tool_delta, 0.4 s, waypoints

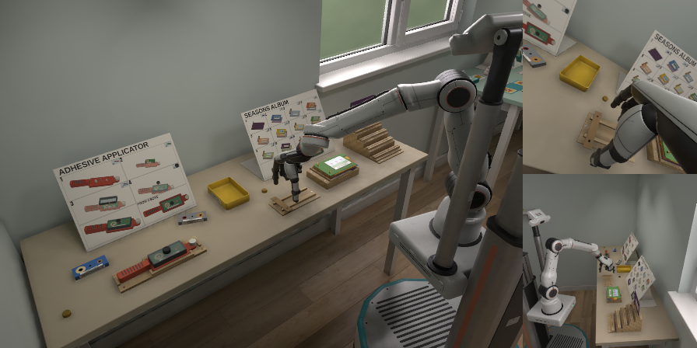R 55 841 1191, -5 100 -8, -48 4 88, 81, tips 21 -4 177, 22 136 178, 9 62 105, -14 57 94, -30 55 84. Base. Camera 924, -2 54 84, 100 4 0

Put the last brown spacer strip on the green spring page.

R515501541492491486499i500500500m500500500r500500500l500500500 B500500500
